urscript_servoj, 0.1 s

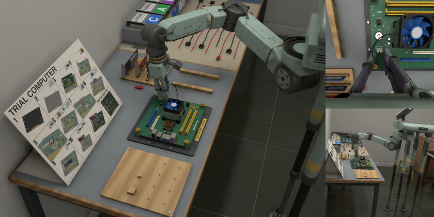R joints 48 97 -83 105 -73 100 -120, 669 47 55, -16 0 -99, 1 100 0, 20. Torso joints 601. Base. Camera 302 1089 936, 26 -71 -65, -94 -33 -1
servoj([0.8329, 1.7012, -1.4476, 1.8381, -1.2723, 1.7391, -2.0970])
rq_move(211)
set_torso([0.601])
set_base([0.000, 0.000, 0.0000])

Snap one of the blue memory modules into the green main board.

servoj([0.8109, 1.7763, -1.4650, 1.7686, -1.2142, 1.7231, -2.1444])
set_base([0.000, 0.000, 0.0001])
